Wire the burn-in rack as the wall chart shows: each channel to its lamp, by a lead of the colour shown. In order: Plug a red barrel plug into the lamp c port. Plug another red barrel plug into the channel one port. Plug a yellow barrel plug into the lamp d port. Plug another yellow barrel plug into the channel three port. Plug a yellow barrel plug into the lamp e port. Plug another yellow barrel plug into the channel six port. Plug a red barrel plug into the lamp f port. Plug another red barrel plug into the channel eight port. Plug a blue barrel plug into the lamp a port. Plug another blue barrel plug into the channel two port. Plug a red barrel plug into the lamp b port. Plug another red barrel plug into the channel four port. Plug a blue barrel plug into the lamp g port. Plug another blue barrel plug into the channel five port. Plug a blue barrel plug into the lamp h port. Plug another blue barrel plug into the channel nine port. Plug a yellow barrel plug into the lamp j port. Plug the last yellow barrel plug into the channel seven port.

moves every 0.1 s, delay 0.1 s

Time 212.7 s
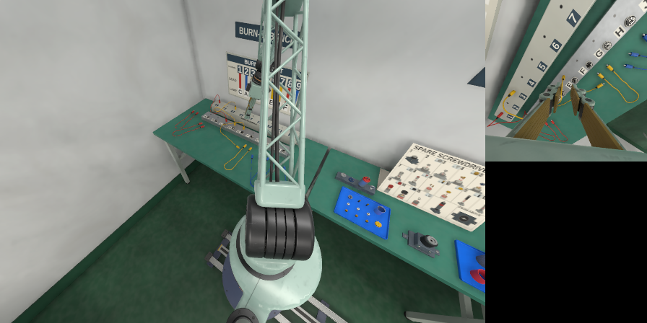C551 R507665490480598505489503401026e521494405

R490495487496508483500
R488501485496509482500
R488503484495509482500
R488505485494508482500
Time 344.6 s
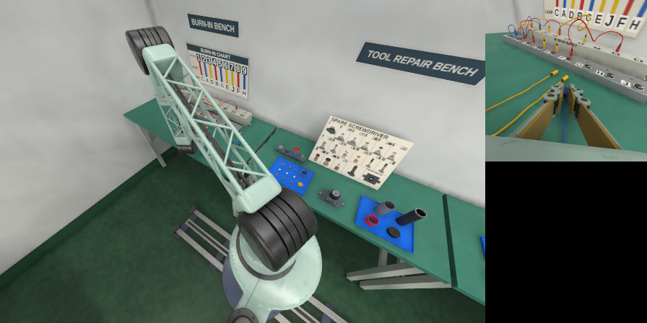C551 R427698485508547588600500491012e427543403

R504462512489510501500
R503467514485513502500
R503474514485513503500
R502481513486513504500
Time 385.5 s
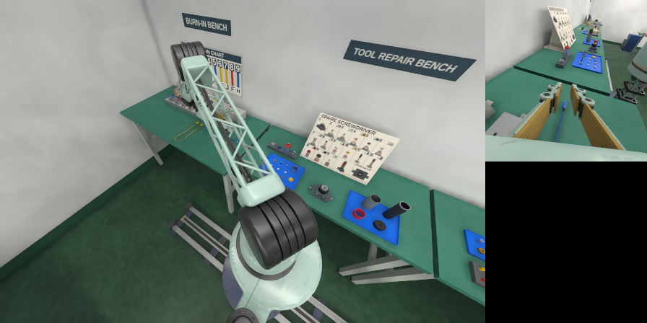C551 R481687472582548468463500407026e449566424

R500516500
R499509499
R500503500500500501500
R500501500
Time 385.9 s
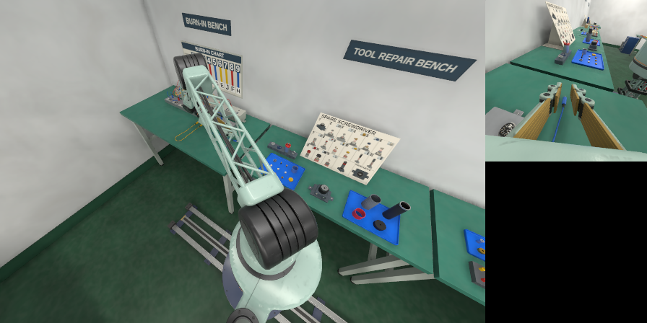C551 R481693472582546468463501407026e448570424

hold
hold
R500508501500501500500
R500516501500503501500
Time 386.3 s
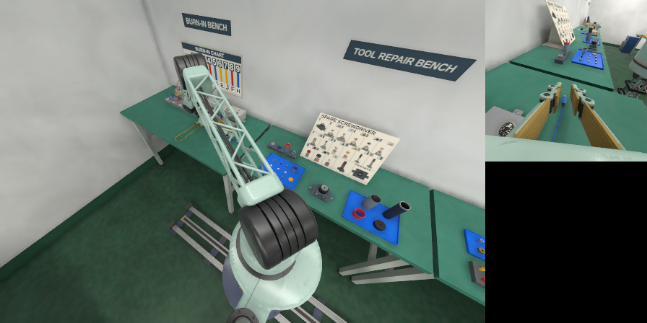C551 R481694472582547467463500407026e448571425

R500520501
R501518500500502500500
R500515500
R501512500
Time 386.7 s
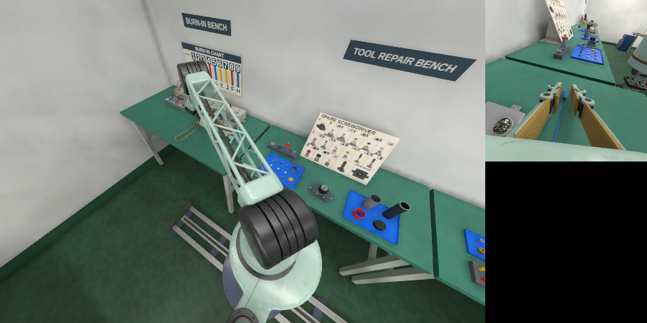C551 R481702472581547464459500409026e449580426

R500507500
R500505501
hold
hold
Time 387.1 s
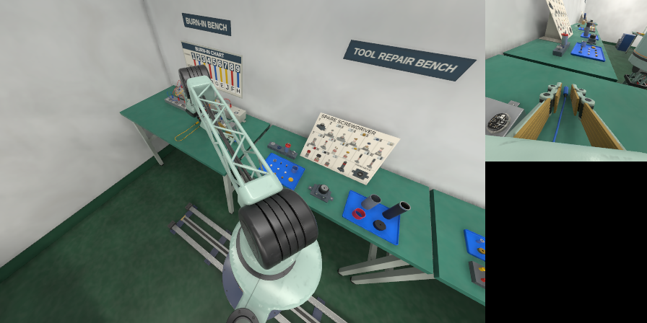C551 R481705472581547464459500409026e449582427

hold
R500500500501500500474
hold
hold
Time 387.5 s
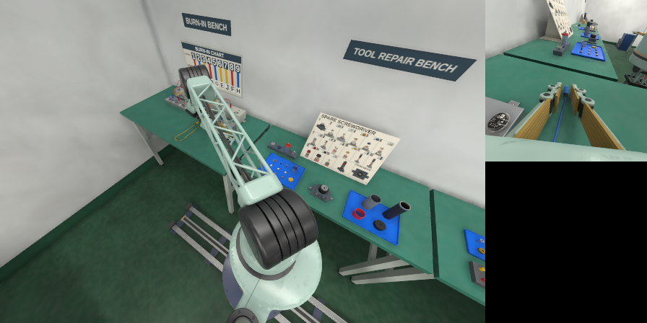C551 R481705472581547465459501409026e449581426

hold
hold
hold
R500494500
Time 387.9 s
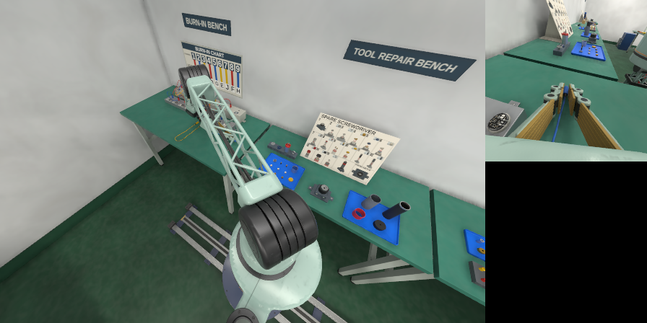C551 R481705472581547465459501409012e449581426

R500482501
R500468506501500503500
R501457513502501506500
R503453519504503510500
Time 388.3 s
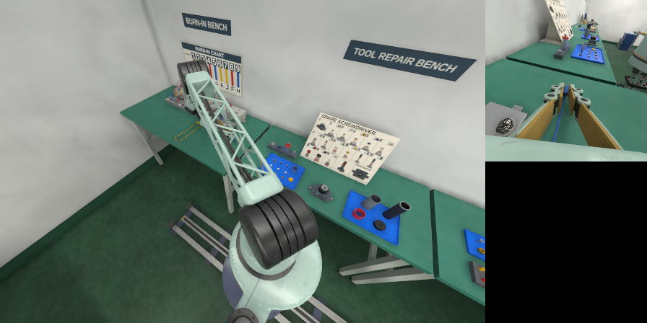C551 R481695474580550466460501408012e451568425

R504456524506504514500
R505463525507504516500
R506469526508504517500
R506475525509504518500
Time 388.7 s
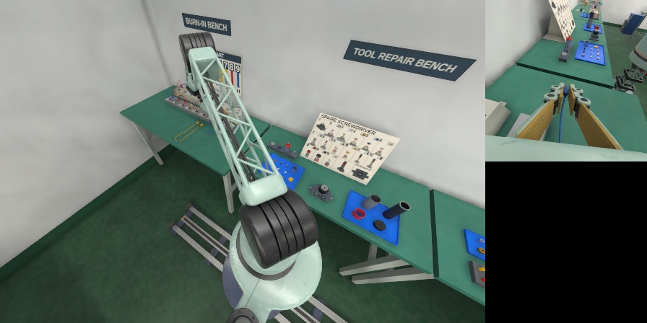C551 R482677484566567468456501410012e463546424

R506478526510504518500
R506481527510504518500
R506482528510504518500
R507485528511504517500
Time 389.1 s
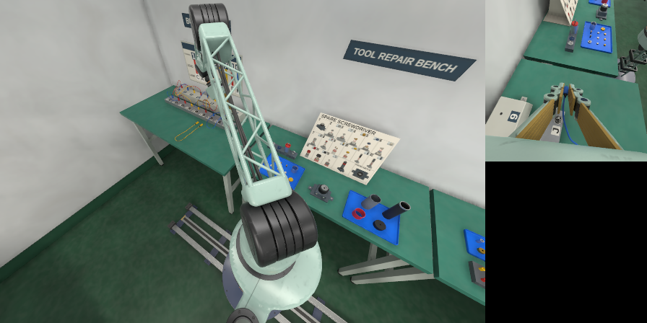C551 R485668495546585475450501413012e477530422

R507488528511504517500
R507491529511503517500
R507493529512503518500
R507495528512503518500
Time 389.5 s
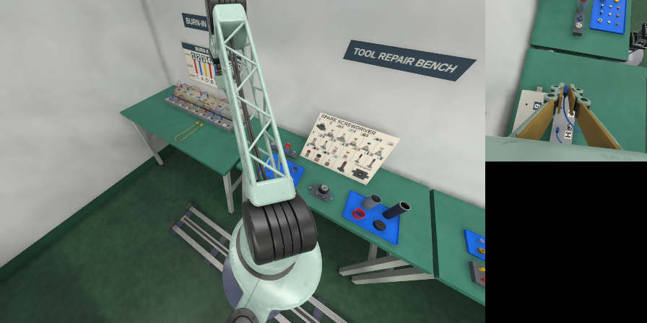C551 R488663509520597488445501417012e491520420

R508497527512504517500
R507500526512504517500
R507502526513503517500
R507504525514503517500
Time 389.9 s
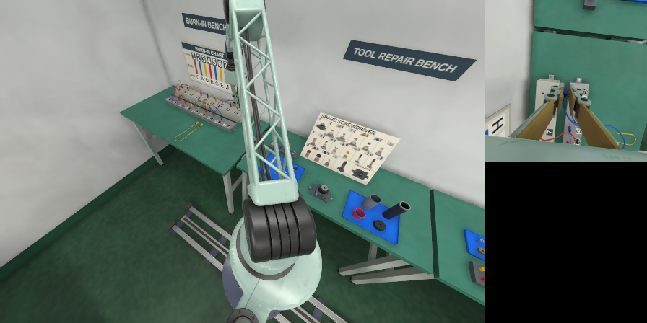C551 R491662519500600501440501420012e504514419

R507508523514504517500
R506511521513504516500
R506513521513504515500
R506517522512503514500
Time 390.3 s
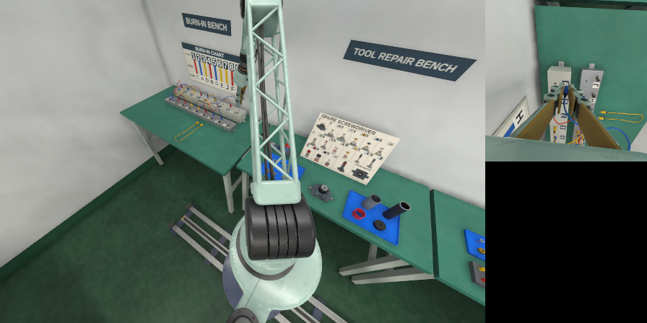C551 R494665530479596520436501423012e516513419

R506522521510502511500
R504525517507502508500
R500523510
R500518505
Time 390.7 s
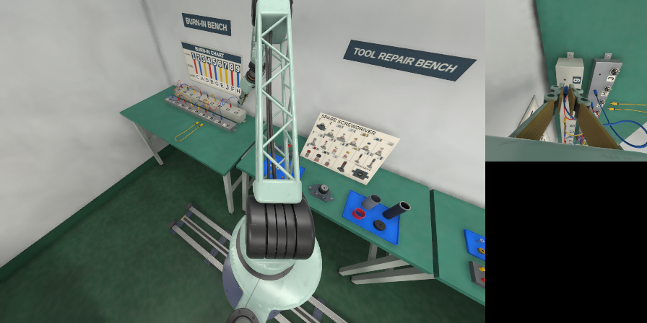C551 R496675538467589531433501425012e522521424

R499512502
R500507500
hold
R500502499
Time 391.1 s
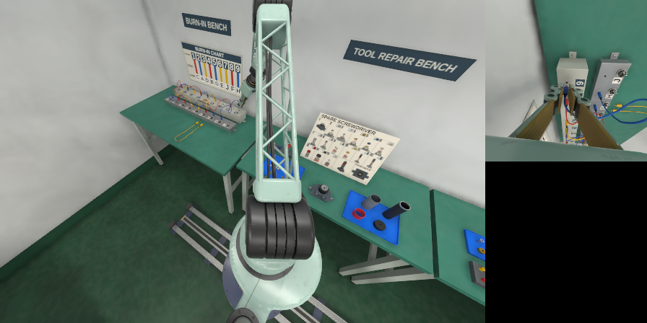C551 R496678539467589532433502426012e522523425

hold
hold
R500502500502500501500
R501505499504500501500
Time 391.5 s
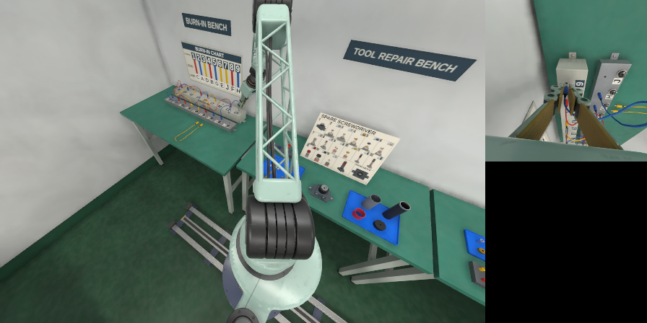C551 R496679539467589532433502426012e522523425

R501506499
R501505499
R500506500
R500507500
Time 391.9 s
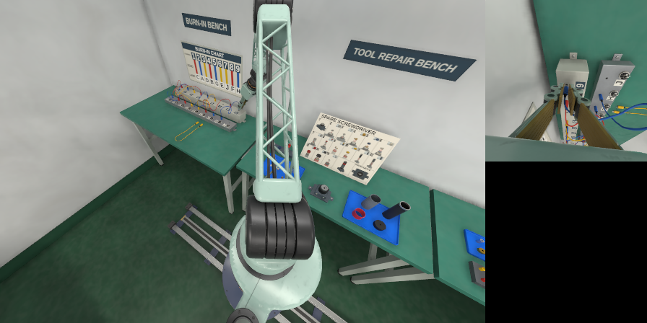C551 R496681538466587535433504426012e523524425

R500509500
R500511500
R499512500
R499511500500500499500
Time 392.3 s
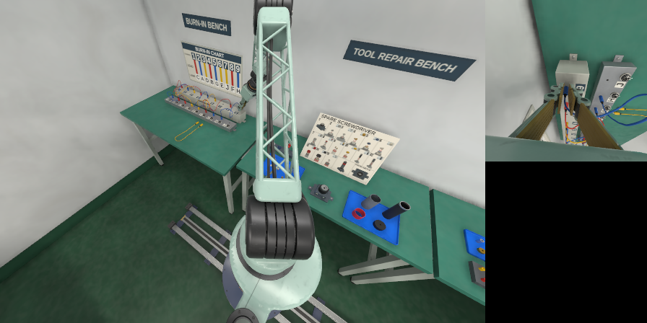C551 R496683539465587536433504426012e523526427

R499503500
R500499499
R500498500
hold
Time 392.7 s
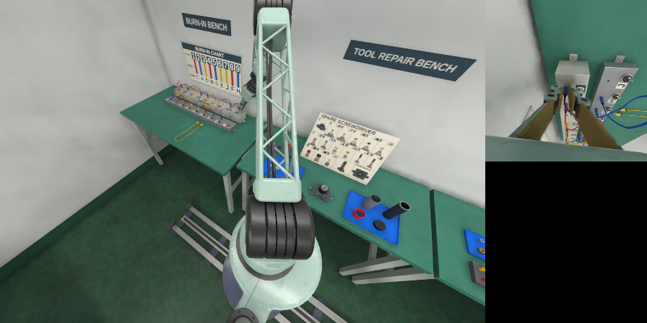C551 R496684538466587535433504426012e522526426

hold
hold
hold
hold
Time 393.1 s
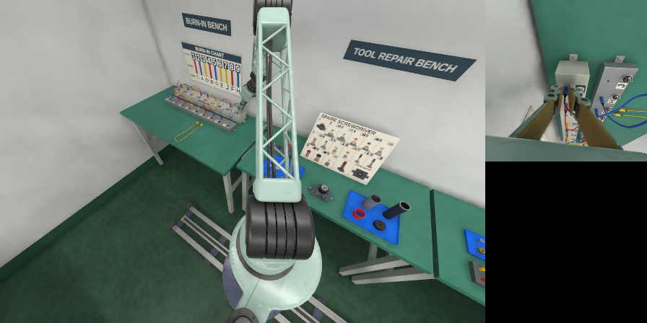C551 R496684538466588535433504426012e522526426

R500499500501500500513
hold
hold
hold
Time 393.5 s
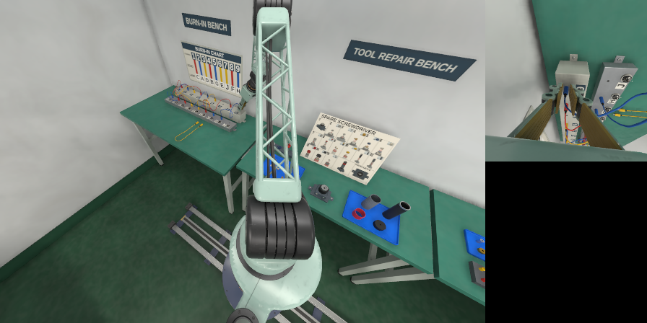C551 R496684538466587535433505426026e522525426

R501494499
R502483498
R503468496
R504456495498500499500
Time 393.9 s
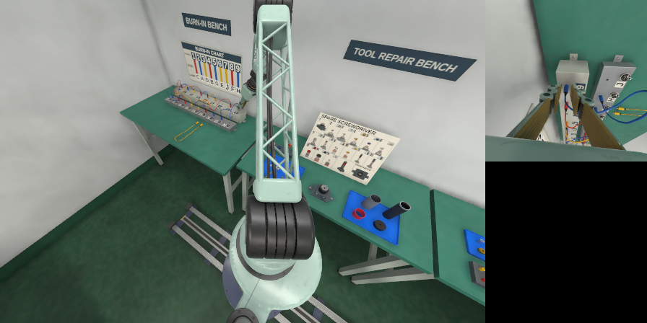C551 R497679538466587536433505426026e523520423

R502452496496499496500
R500457498493497493500
R498465499491495491500
R496466500490492489500
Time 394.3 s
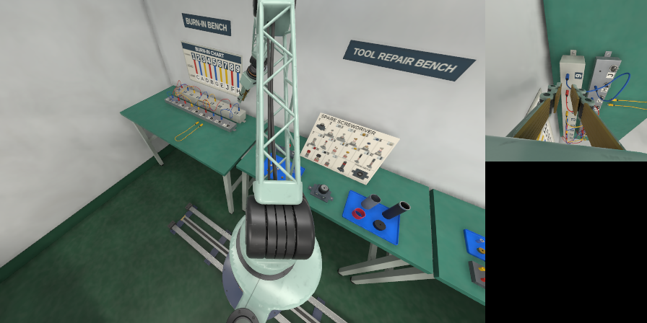C551 R497659536471591530435505424026e520510417

R492465499490490487500
R488468499490489486500
R484473498491488487500
R480479498492487487500
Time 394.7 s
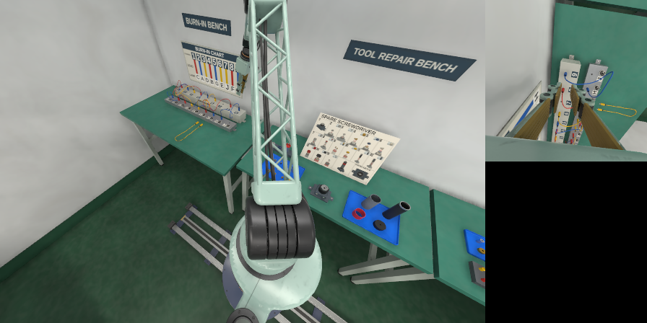C551 R493644536484598514449504414026e511511418

R475483497493485487500
R472487496495485487500
R470492495495485488500
R468495494496485488500
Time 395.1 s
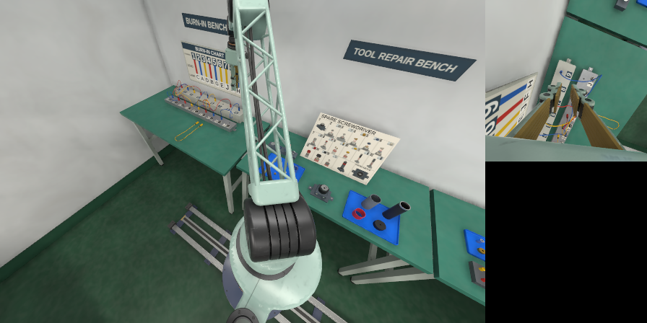C551 R481637534502600503472503404026e497517420

R466498494497484489500
R465499492498483492500
R465501493499482494500
R465502492500481497500
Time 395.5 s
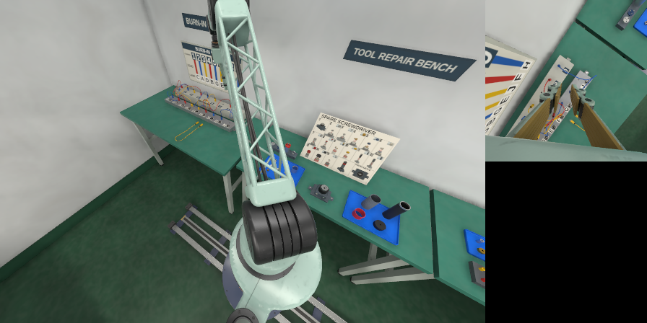C551 R469636531512599502494503400026e484520419

R464503491500481499500
R466505492500481500500
R466506492500482500500
R467507491500482498500
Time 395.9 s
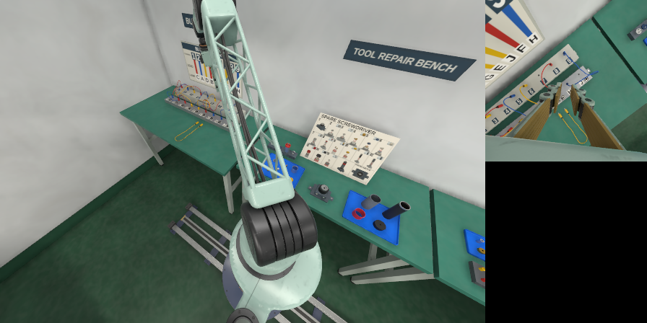C551 R452638527514599506526502403026e475518415

R468509491501482495500
R469511492504484492500
R472511492506486490500
R474511491507487489500
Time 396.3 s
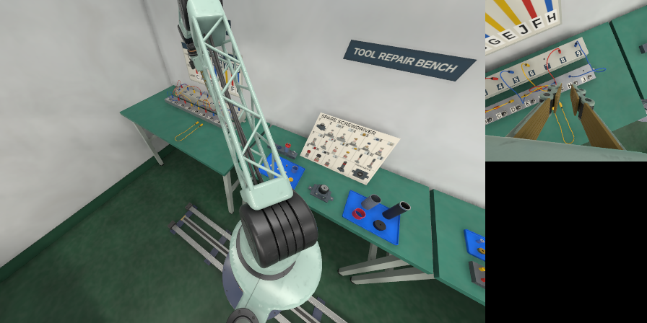C551 R440642524521597513547502412026e463518410

R476513492508488488500
R478514491509488487500
R479515491510488488500
R480518491510488488500
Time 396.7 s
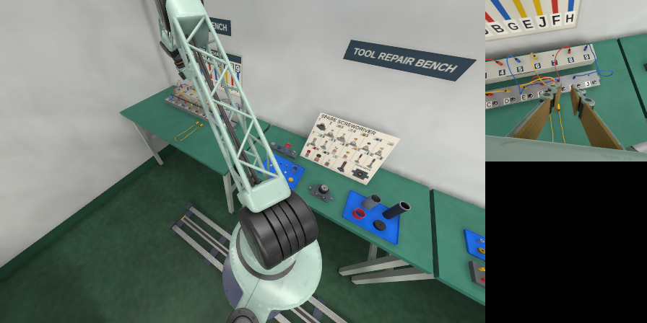C551 R430648520533590528563501422026e450517404

R481520491511489488500
R482523491512490488500
R484524491513490489500
R484527492514491489500
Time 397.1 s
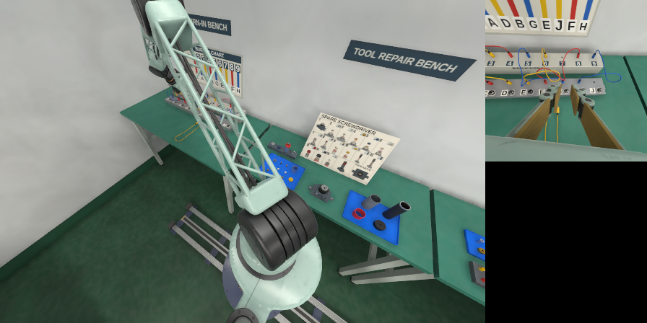C551 R422657517542577548575501434026e438520398

R484529492514493489500
R483532492515494488500
R485536493516495489500
R486544494513496491500
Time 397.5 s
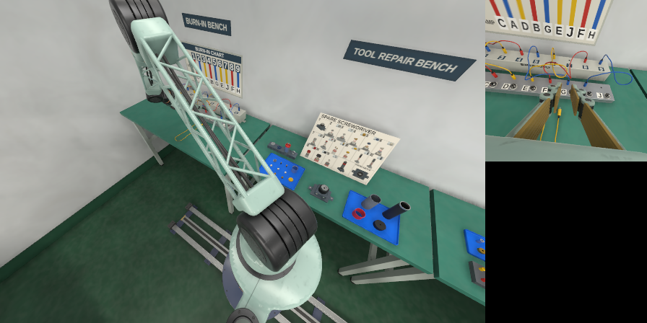C551 R415670513546559566582500443026e423535396

R490549496510498494500
R495543498506499496500
R499533499
R500520500
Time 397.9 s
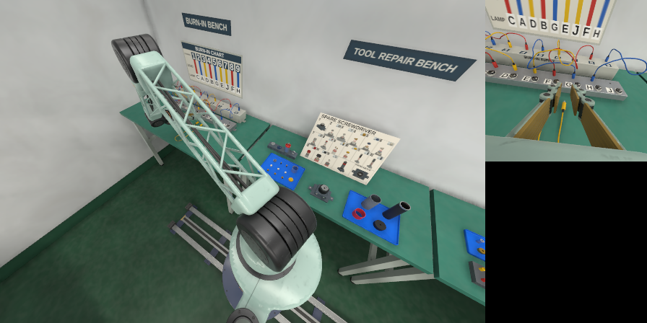C551 R411688512549547573583500444026e415554398

R501513500
R501505500500500501500
hold
hold
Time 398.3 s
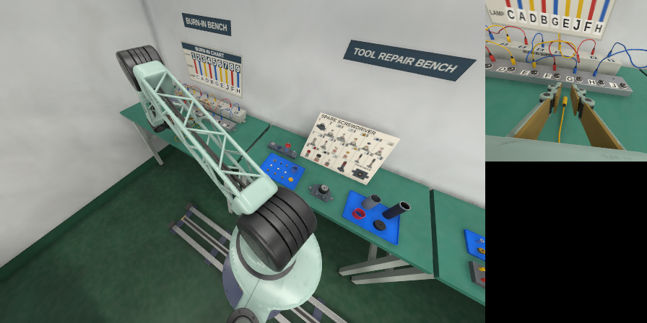C551 R411693512549547574583500444026e415557399

hold
R500509500500501500500
R501517500500503500500
R500520501
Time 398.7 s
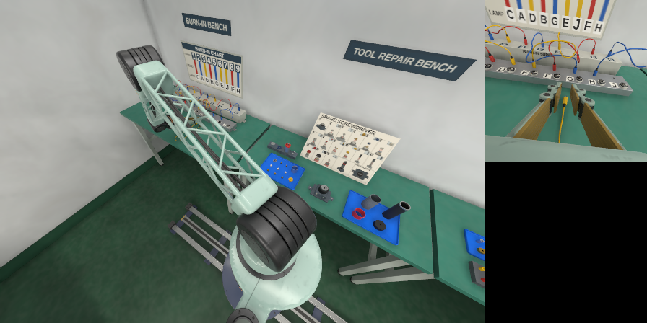C551 R411697512550547572582500443026e414561399

R501518501501502500500
R500515500
R500512500
R500506500500499500500
